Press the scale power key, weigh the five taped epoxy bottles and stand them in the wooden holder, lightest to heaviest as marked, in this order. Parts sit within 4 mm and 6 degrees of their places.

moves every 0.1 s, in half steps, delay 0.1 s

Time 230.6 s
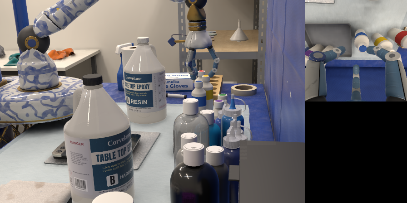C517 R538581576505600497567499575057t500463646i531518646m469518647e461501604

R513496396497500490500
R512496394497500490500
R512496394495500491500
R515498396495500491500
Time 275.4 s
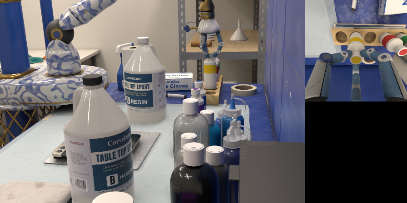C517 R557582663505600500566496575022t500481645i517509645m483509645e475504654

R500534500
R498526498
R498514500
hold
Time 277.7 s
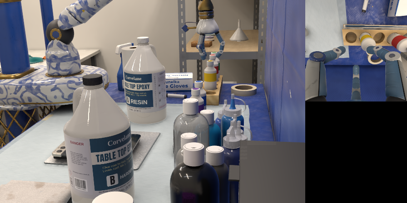C517 R552579644504600501566497575057t500464646i532518647m468518646e470499645

R474502390
R472504390498500502500
R472504390500500504500
R472504390
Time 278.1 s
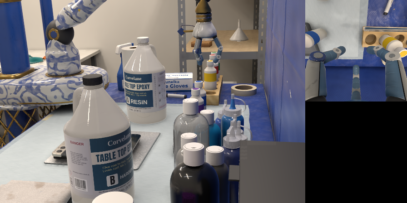C517 R547580623502600500566498576057t500464646i532518647m468518646e467497634

R474504390498500502500
R474504392498502502500
R474504396
R475506402
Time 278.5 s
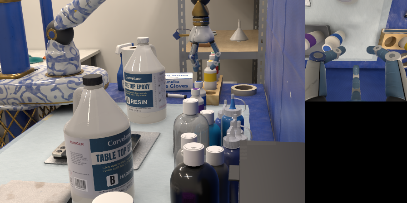C517 R541581600500600500566500575057t500464646i532518647m468518646e465500624

R480508426
R486510451
R493508477
hold
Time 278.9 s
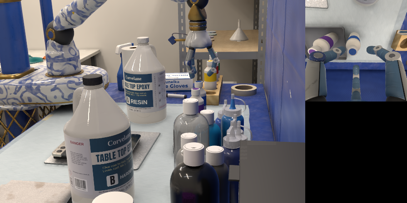C517 R537583586500600500566500575057t500464646i532518647m468518646e464503619

R500498498
hold
R500504500t500502500i498499500m502499500
R502520498t500508500i493496500m507496500
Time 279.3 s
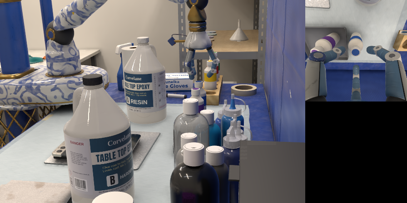C517 R537583586500600500566500575055t500465646i531518647m469518646e464503619

R504538498t500512500i490494500m510494500
R502540498t500512500i490494500m510494500
R500530498t500512500i489494500m510494500
R500514498t500510500i490494500m510494500
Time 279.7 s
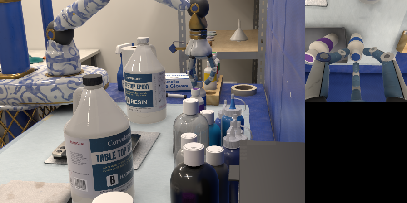C517 R537590585500600500566500575031t500478647i521512647m479512646e466505618

Rt500503499i496498499m504498499
Rt500510494i486492491m514492492
Rt500520488i474485482m524486483
Rt500518490i477487485m522488486
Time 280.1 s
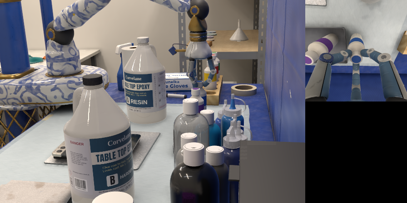C517 R537591585500600500566500575023t500481645i517510646m483510646e466506618

Rt500515492i480489487m519489488
hold
R500496502
R500482504i480489488
R501464510
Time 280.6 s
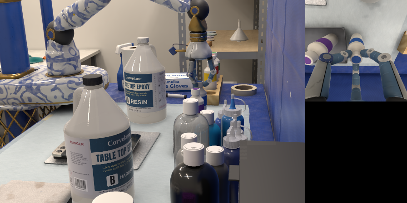C517 R537590586500600500566500575022t500481645i517510645m483509645e466505618

R507454529
R514454555t500517492i479487487m521489487
R521464578t500519490i476486484m524487484
R524474590t500521488i474484481m526485481
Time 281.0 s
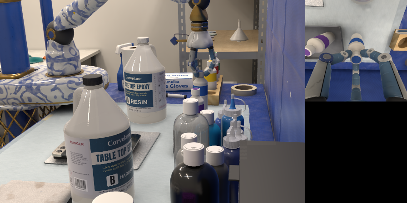C517 R540581596500600500566500575022t500481645i517509645m483510645e465501624

R525480596t500522487i472484480m527484480
R525480598m527485481
R525482598
R525482598
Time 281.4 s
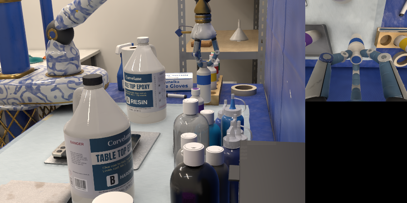C517 R547577619500600500566500575022t500482645i517509645m483510645e468499633

R525484596
R527486596
R524492592
R524496584
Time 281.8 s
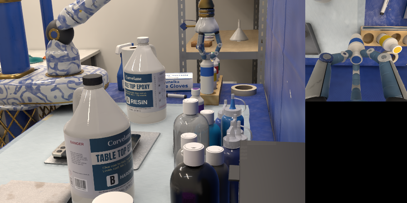C517 R552575639500600500566500575022t500482645i517509645m483510645e471500642

R517498564
R511502543
R504502522
hold
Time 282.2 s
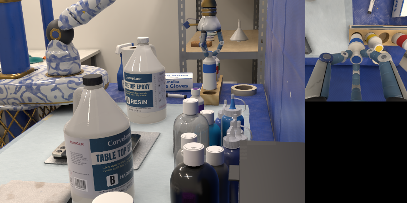C517 R555576647500600500566500575022t500482645i517509645m483510645e474503647

hold
hold
R498508500
R498518498
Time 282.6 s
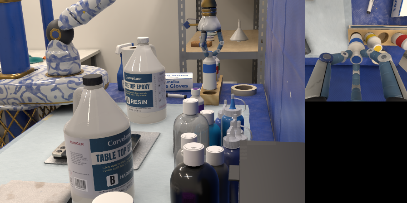C517 R554577647500600500566500575022t500482645i517509645m483510645e474503647

R498524498
R498526498
R500532500
R500536500
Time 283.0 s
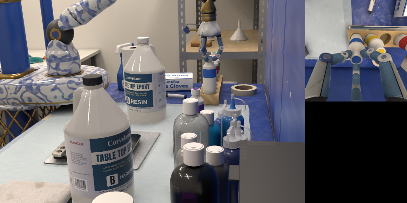C517 R554583646500600500566500575022t500482645i517509645m483510645e474504646

R500532500
R498522500
R498512500
hold
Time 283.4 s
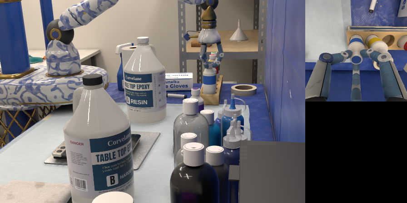C517 R554589646500600500566500575022t500482645i517509645m483510645e475505646

Ri472483480m527484481
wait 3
Rt500511495i485491492m514491492
R500496500t500501500i499500500m501500500
Rt500499500i501500500m499500500
Rt500499500i501501500m499501500
Rt500498499i501500499m499501499
Rt500498499i502501499m499501499
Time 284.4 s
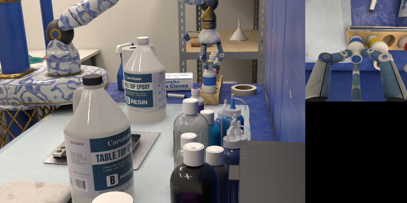C517 R554588646500600500566500575027t500479646i519510646m481511646e475505646

Rt500490500i508505500m492505500
R500496500t500485501i512508501m488507501
R498480500t500488501
R498462496t500493501i507504501
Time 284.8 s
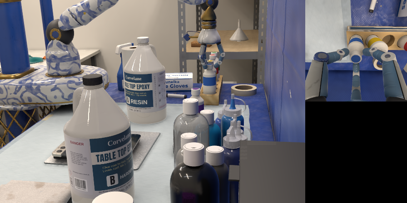C517 R554588646500600500566500575047t500467646i527515646m473516646e475505646

R494452481
R490454461498500498500
R484472431
R478490408498500498500
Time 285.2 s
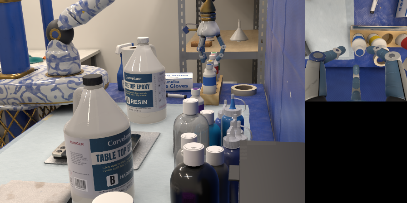C517 R553578641501600499566500575057t500463647i532518647m469518646e471500643

R474500392
R472502390498500498500
R474502392
R474500392498500498500
